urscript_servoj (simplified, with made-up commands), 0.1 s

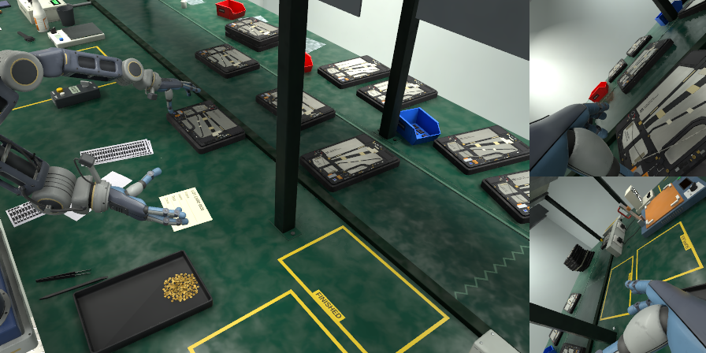R joints 40 -2 28 146 23 -41 99, 638 -266 236, 99 10 2, 10 -90 -43, 81, tips 13 -3 104, 21 110 93, 3 117 96, -10 84 102. L joints 26 52 16 66 19 13 -33, 933 312 74, 28 -3 -96, -96 -7 -28, 81, tips 12 3 105, 21 -112 91, 4 -111 98, -10 -84 102. Torso joints 350. Camera 390 -988 849, 44 65 -62, 83 -56 0
right: servoj([0.6975, -0.0396, 0.4821, 2.5398, 0.4033, -0.7213, 1.7239])
right: rq_move(0)
right: set_thumb([0.013, -0.003, 0.104])
right: set_index([0.021, 0.110, 0.093])
right: set_middle([0.003, 0.117, 0.096])
right: set_ring([-0.010, 0.084, 0.102])
left: servoj([0.4579, 0.9119, 0.2800, 1.1435, 0.3240, 0.2302, -0.5831])
left: rq_move(0)
left: set_thumb([0.012, 0.003, 0.105])
left: set_index([0.021, -0.112, 0.091])
left: set_middle([0.004, -0.111, 0.098])
left: set_ring([-0.010, -0.084, 0.102])
set_torso([0.350])

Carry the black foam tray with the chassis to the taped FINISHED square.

right: servoj([0.6524, -0.0044, 0.5075, 2.5114, 0.3135, -0.6887, 1.7641])
right: set_index([0.021, 0.113, 0.090])
right: set_ring([-0.011, 0.084, 0.102])
left: servoj([0.4790, 0.9177, 0.3025, 1.1424, 0.3530, 0.2274, -0.5609])
left: set_index([0.021, -0.111, 0.091])
left: set_middle([0.004, -0.116, 0.096])
